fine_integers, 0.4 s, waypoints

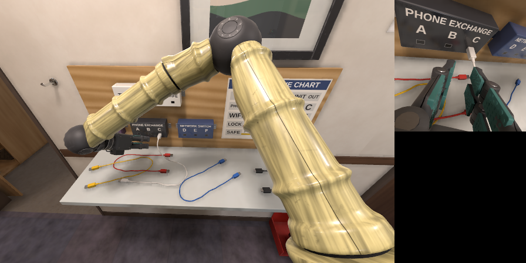R 671 158 146, 61 -52 -60, -53 -83 18, 27. Head -7 36. Camera 136 -10 573, 80 -10 -59, -13 -99 0
67128,15829,14559,24298,-5881,11118,2717,-1287,6308

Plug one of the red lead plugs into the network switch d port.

68607,15212,9415,22502,-9312,10083,4819,-1287,6307
